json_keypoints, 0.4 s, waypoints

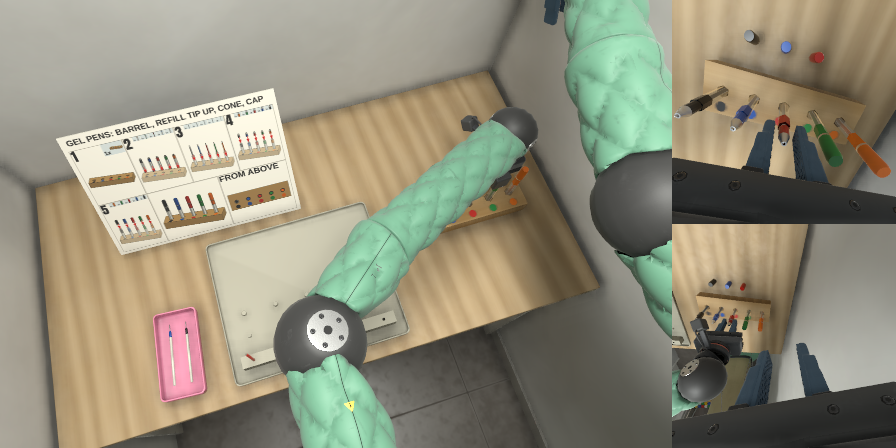R 993 -385 414, -30 -8 -95, 28 -96 -1, 30. L 845 -235 126, 0 0 -100, -5 -100 0, 22. Base. Camera 534 220 1068, 34 -14 -93, -38 -92 0
{"right": {"points": [1028.6, -375.6, 527.7, 986.1, -361.6, 413.7, 999.9, -409.2, 413.4]}, "left": {"points": [845.1, -234.9, 245.7, 843.9, -256.2, 125.8, 846.0, -214.2, 125.7]}, "base": [0.0, 0.0, 0.000]}

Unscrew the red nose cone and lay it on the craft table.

{"right": {"points": [1029.0, -375.4, 527.5, 986.4, -361.3, 413.4, 1000.3, -408.9, 413.2]}, "left": {"points": [845.8, -235.5, 246.0, 828.2, -247.8, 126.0, 862.4, -223.2, 125.9]}}
